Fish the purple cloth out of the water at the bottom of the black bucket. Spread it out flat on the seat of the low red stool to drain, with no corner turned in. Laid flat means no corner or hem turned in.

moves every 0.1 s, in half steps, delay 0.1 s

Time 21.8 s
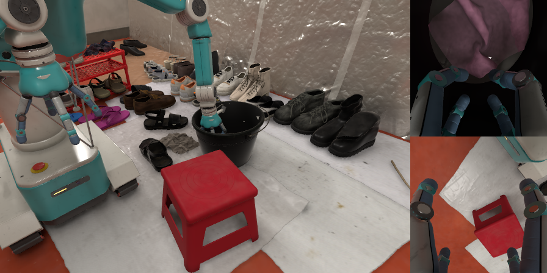C535 R426566360501600501575499566126t500427623i572500623m500572623r428500623e377523309 L505657469513599492599488508040t500527623i527500623m500473623r473500623e488537494

L514574497
L513564496
L513552496
L511542497
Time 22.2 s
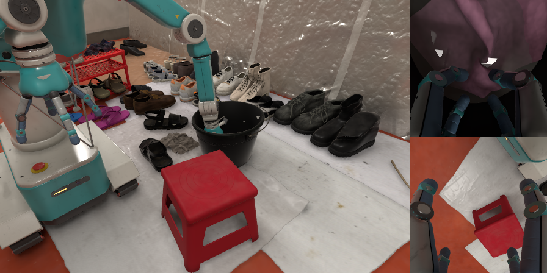C535 R426566360501600501575499566126t500427623i572500623m500572623r428500623e377523309 L507672468513599492599488509040t500527623i527500623m500473623r473500623e486550480

L508530500
L507524499499500499500
hold
L506508503
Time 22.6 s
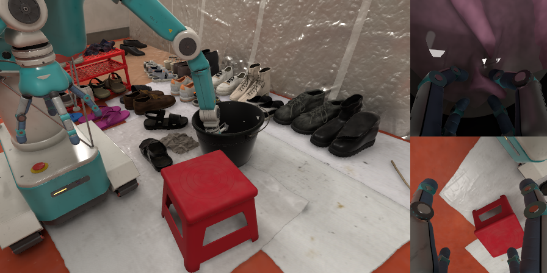C535 R426566360501600501575499566126t500427623i572500623m500572623r428500623e377522309 L508679467513599491599487509040t500527623i527500623m500473623r473500623e482557469

hold
hold
hold
hold
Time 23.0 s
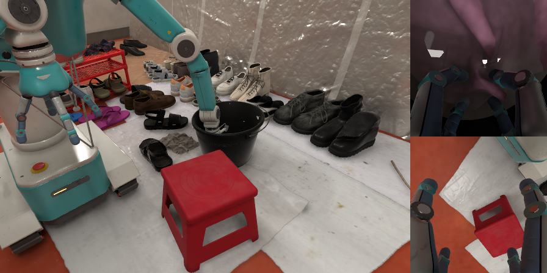C535 R426566360501600501575499566126t500427623i572500623m500572623r428500623e377523309 L509679468514599491599487509040t500527623i527500623m500473623r473500623e482558469

L506506500
L504508499
hold
hold
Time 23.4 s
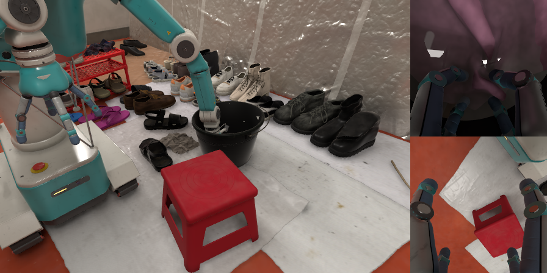C535 R426566360501600501575499566126t500427623i572500623m500572623r428500623e377523309 L509679468514599492599487509040t500527623i527500623m500473623r473500623e482558468

hold
L506512506t500495500i495500500m500505500r505500500
L507518504
L506516500t500495500i495500500m500505500
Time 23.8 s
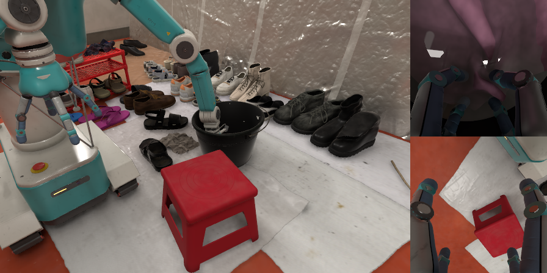C535 R426566360501600501575499566126t500427623i572500623m500572623r428500623e377522309 L509680468514599492599487509038t500526623i526500623m500474623r474500623e481559467

Lt500495500i495500500m500503501r505500500
Lt500495500i496500500m500503501r505500500
Lt500495500i496500500m500503501r505500500
Lt500495500i496500501m500503501r505500500
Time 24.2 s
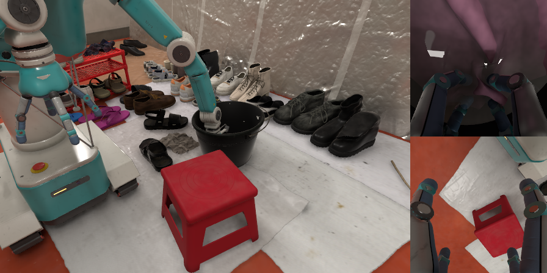C535 R426566360501600501575499566126t500427623i572500623m500572623r428500623e377523309 L509680469513599492599487509025t500519623i520500623m500481622r480500623e479561466

Lt500495500m500502501r505500500
Lt500495500i496500501m500502501r505500500
Lt500494500i496500501m500503501r505500500
Lt500494500i496500500m500503501r505500500
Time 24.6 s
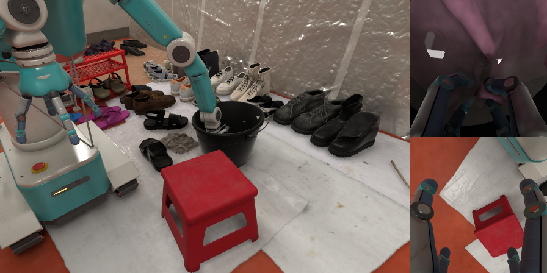C535 R426566360501600501575499566126t500427623i572500623m500572623r428500623e377523309 L509680469514599492599487509015t500513623i515500623m500485622r485500623e479561466

Lt500494500i496500501m500503501r505500500
Lt500494500i496500501m500503501r506500500
Lt500494499i496500500m500503501r506500499
Lt500494499i499500500m500504501r507500499
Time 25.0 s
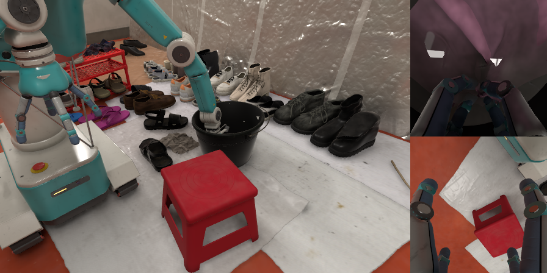C535 R426566360501600501575499566126t500427623i572500623m500572623r428500623e377523309 L509680469514599492599487509005t500508625i511500623m500489623r489500624e479561466

L501510499t500497498m500505500r509500500
L499502504500500500500t500495497i498500499m500501499r505500497
L497492506t500489495i490500496m500508496r512500494
L496480504t500484492i484500492m500514492r518500488
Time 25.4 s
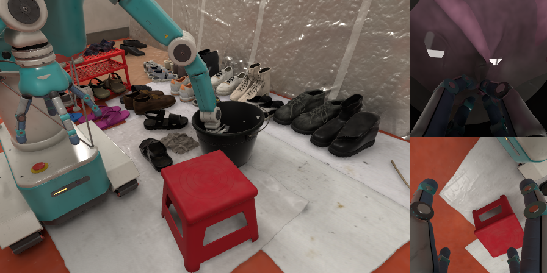C535 R426566360501600501575499566126t500427623i572500623m500572623r428500623e377523309 L509680469514599492599487509004t500508625i511500624m500491624r491500626e481560467

L496468504t500482490i481500489m500517489r521500486
L500466503
L504470501m500516490
L504480499
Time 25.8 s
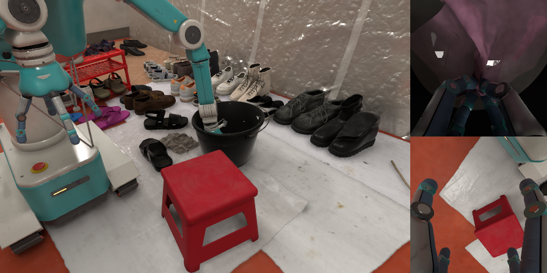C535 R426566360501600501575499566126t500427623i572500623m500572623r428500623e377522309 L507673469514599492599487509001t500507625i510500624m500493623r491500625e484551481

hold
hold
hold
hold
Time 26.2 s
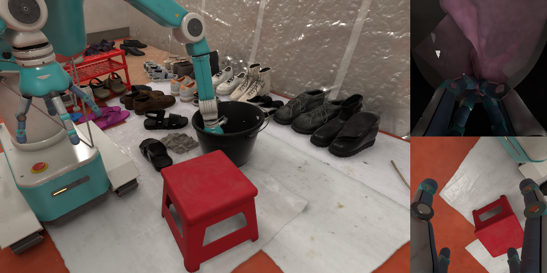C535 R426566360501600501575499566126t500427623i572500623m500572623r428500623e377523309 L507670469514599492599487508001t500507625i510500624m500493623r491500625e485549485

hold
hold
hold
hold
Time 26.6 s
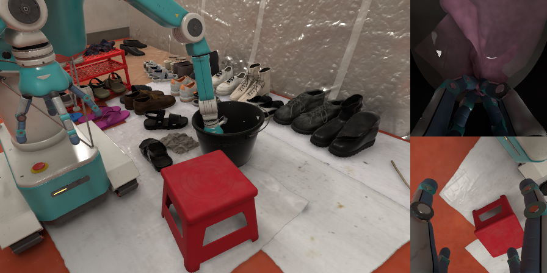C535 R426566360501600501575499566126t500427623i572500623m500572623r428500623e377523309 L507670469514599492599487509001t500507625i510500624m500493623r491500625e485549485

Le493500516
L503504503e484504524
L504504504501500501500e481506527
Le480508528
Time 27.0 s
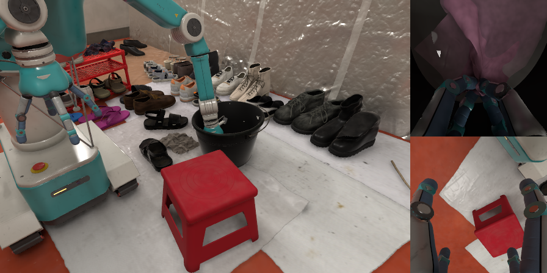C535 R426566360501600501575499566126t500427623i572500623m500572623r428500623e377522309 L507670469514599492599487509001t500507625i510500624m500493623r491500625e483549487

L503506503e477510528
Le476510527
L503504503e474510525
L501504501e470512524
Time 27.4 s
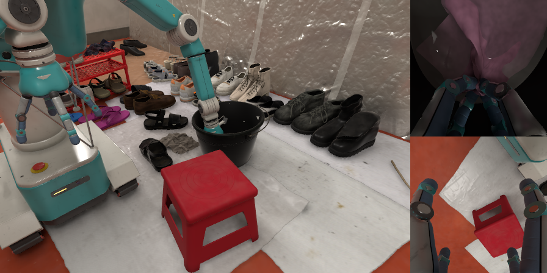C535 R426566360501600501575499566126t500427623i572500623m500572623r428500623e377523309 L507670469513599492599487508001t500507625i510500624m500493623r491500625e479552492

Le469514522
L501504501e469514520
Le467516518
L501502501e465516515
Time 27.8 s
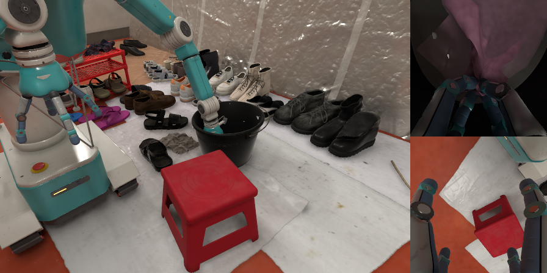C535 R426566360501600501575499566126t500427623i572500623m500572623r428500623e377523309 L507670469513599492599487508001t500507625i510500624m500493623r491500625e472556495

L500504503e465518512
Le465520510
L500504500e462522507
Le462522504
